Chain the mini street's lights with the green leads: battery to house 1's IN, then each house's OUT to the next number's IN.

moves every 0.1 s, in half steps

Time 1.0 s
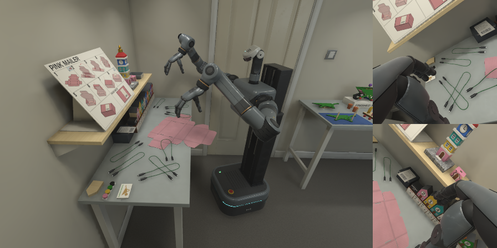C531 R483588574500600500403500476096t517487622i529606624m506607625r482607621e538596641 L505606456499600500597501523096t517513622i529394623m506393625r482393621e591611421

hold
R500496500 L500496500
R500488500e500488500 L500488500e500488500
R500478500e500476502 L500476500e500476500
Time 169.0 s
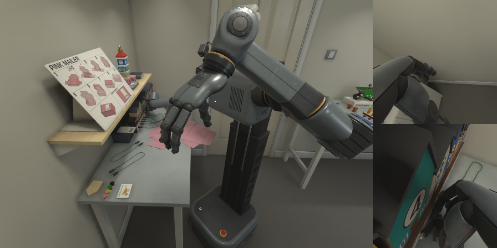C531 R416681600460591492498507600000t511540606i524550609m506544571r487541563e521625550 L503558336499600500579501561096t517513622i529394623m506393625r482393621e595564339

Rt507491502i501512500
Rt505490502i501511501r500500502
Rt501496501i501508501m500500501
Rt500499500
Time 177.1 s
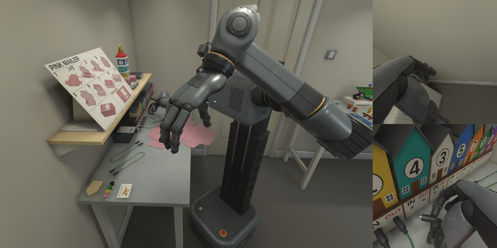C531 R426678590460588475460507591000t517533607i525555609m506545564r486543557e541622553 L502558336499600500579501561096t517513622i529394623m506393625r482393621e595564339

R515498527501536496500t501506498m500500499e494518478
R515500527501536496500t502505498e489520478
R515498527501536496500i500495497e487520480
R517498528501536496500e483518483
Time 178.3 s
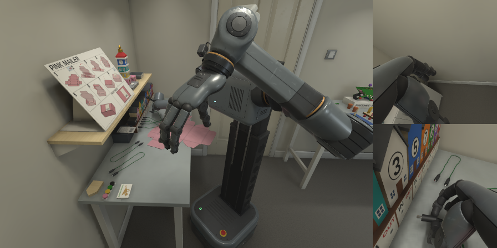C531 R428681603457590499514507599000t517534607i525555609m506545563r486543557e529629545 L502558336499600500580501561096t517513622i529394623m506393625r482393621e595564339

hold
hold
hold
R494502500500502500500
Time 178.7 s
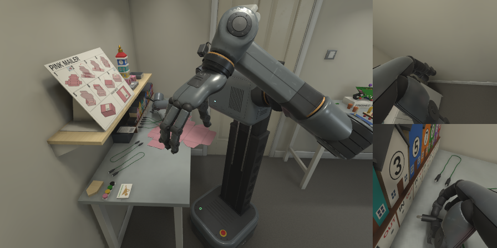C531 R428681604457590500514507599000t517534607i525555609m506545563r486543557e529629545 L502558336499600500579501561096t517513622i529394623m506393625r482393621e595564339

R487502499500506500500
R479502498500510500500
R476502501500512500500
R476502501502508501500
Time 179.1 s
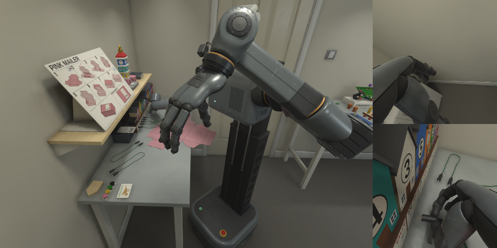C531 R423682604457590502521507598000t517534607i525555609m506545563r486543557e523630544 L502558336499600500580501561096t517513622i529394623m506393625r482393621e595564339

R483502500
R487500499500502500500
R489498500
R491498501
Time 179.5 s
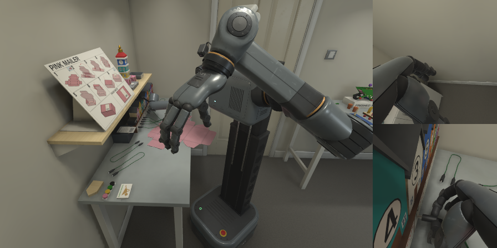C531 R421682604457590503522507597000t517534607i525555609m506545563r486543557e519629543 L502558336499600500580501561096t517513622i529394623m506393625r482393621e595564339

R494500500
R494500500t503506498i500494497
Rt503507497i500493496
R494500498t503508497i499492496
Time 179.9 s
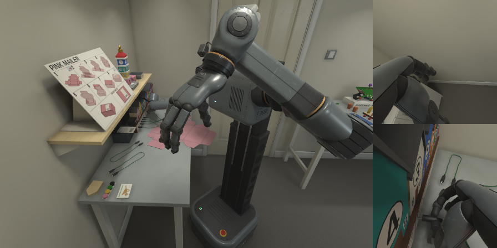C531 R420682604457590503522507597000t517534607i525555609m506545563r486543557e519629543 L502558336499600500580501561096t517513622i529394623m506393625r482393621e595564339

Rt503509496i499491495 L500500500
Rt504512494i499489493
R491500494t505517491i499484489
R487500490501500503500t505518491
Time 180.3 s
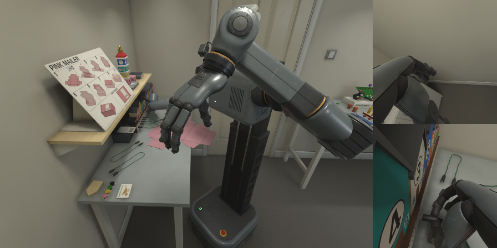C531 R420682604457590503523507597000t517534607i525555609m506545563r486543557e518629543 L503558336499600500580501561096t517513622i529394623m506393625r482393621e595564339

R484500487502500505500t505518490i499483488
R480500486501498507500i499482488
R478498485
R475496486500498504500 L497502497
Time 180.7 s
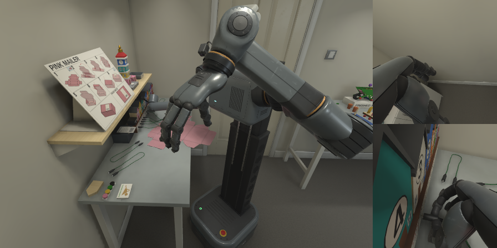C531 R419683603455589505524507597000t516536607i525556610m506545563r486543557e518630542 L503558337499600500580501560096t517513622i529394623m506393625r482393621e595564339

R472496484500498504500
R469494486 L498502495
hold
R477496487t504515492
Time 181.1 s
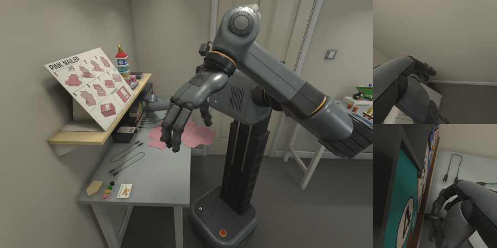C531 R418682603454588505524507597000t516537606i525557610m506545563r486543557e517630542 L503558337499600500580501560096t517513622i529394623m506393625r482393621e595564339

hold
hold
R485498490t505518490i498478483
R490498492t507524484i498472476
R496500494t507525483
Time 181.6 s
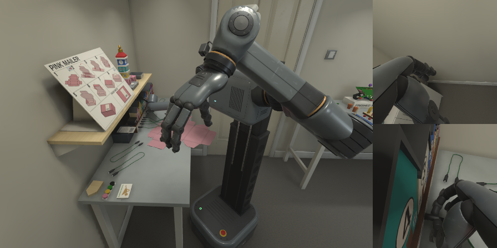C531 R417682603453588505524507597000t515537606i525557610m506545563r486543557e517630542 L503558337499600500580501560096t517513622i529394623m506393625r482393621e595564339

R501500496i498472475
R501500496 L497502497
Rt506519488i498477483
R501500496t502507496i499491495 L498502499
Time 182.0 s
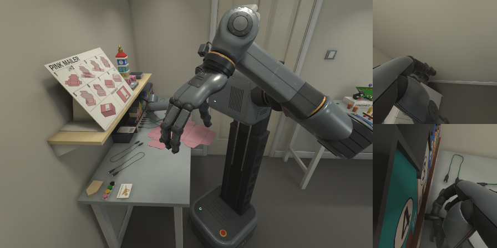C531 R417682603453588505523507597000t515538606i525557610m506545563r486543557e518630542 L503558336499600500579501561096t517513622i529394623m506393625r482393621e595564339

Rt500499500i500501500
Rt500499500 L498500499
Rt500498500i500502500
Rt500497500i500502500 L497500501
